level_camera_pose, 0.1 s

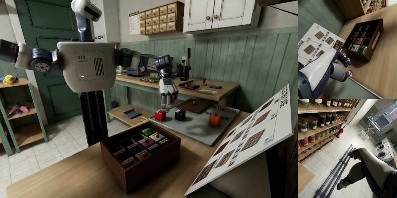R -495 21 318, 0 100 0, -57 0 -82, 96, tips 15 -12 123, 21 106 124, 4 106 125, -13 107 122, -28 104 102. L 67 246 585, 0 100 -2, -9 2 100, 16, tips 15 -31 124, 24 -62 125, 6 -62 125, -10 -39 64, -21 -38 58. Base. Camera 376, 0 32 95, 100 1 0
R376505330500600500443500418096t500500500i500500500m500500500r500500500l500500500 L517561396500600498491502600016t500500500i500500500m500500500r500500500l500500500 B500500500

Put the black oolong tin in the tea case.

L526561407500600498496502600017t500501501r500499502
